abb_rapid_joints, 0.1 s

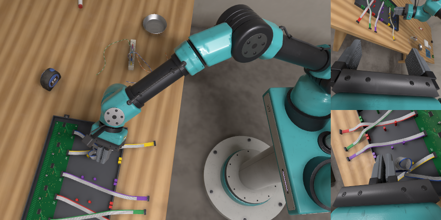R joints -15 58 66 30 38 109, 790 32 114, 27 67 -69, 89 -44 -8, 5. L joints 21 0 127 81 33 88, 460 312 271, 77 -47 -44, -22 -83 52, 94. Camera 712 246 1010, -13 -37 -92, -99 8 10
T_ROB_R: MoveAbsJ [-14.9,57.8,66.2,30.2,37.5,108.8], vmax, fine, tool0;
T_ROB_R: g_MoveTo 5.0;
T_ROB_L: MoveAbsJ [20.7,0.3,127.0,81.2,33.5,87.8], vmax, fine, tool0;
T_ROB_L: g_MoveTo 94.0;

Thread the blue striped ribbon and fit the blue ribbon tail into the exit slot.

T_ROB_R: MoveAbsJ [-14.5,59.1,61.8,25.8,46.1,108.1], vmax, fine, tool0;
T_ROB_R: g_MoveTo 3.9;
